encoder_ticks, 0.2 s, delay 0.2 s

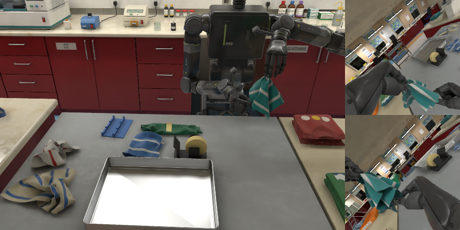R joints 4 3 -35 112 -45 -29 129, 486 29 929, 62 78 -5, 78 -61 9, 0, tips 15 41 125, 18 53 126, 7 45 63, -10 41 57, -22 42 51. L joints 89 39 -70 123 46 -78 62, 493 62 1077, 32 -12 -94, -88 32 -34, 0, tips 15 -39 126, 21 -52 126, 4 -51 126, -13 -47 122, -28 -49 109. Torso joints 276. Base. Camera 1579 -262 1520, -86 -4 -51, -5 100 0
2095,2086,1653,3319,1534,1723,3512,0,15,41,125,18,53,126,7,45,63,-10,41,57,-22,42,51,3055,2497,1246,3445,2571,1160,2751,0,15,-39,126,21,-52,126,4,-51,126,-13,-47,122,-28,-49,109,276,0,0,2048

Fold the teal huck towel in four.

2188,2208,1604,3396,1761,1581,3422,0,17,58,119,20,36,119,7,45,63,-11,42,56,-22,42,51,3055,2496,1246,3444,2570,1160,2751,0,16,-58,119,20,-40,122,5,-46,124,-13,-47,122,-28,-49,109,276,0,0,2048
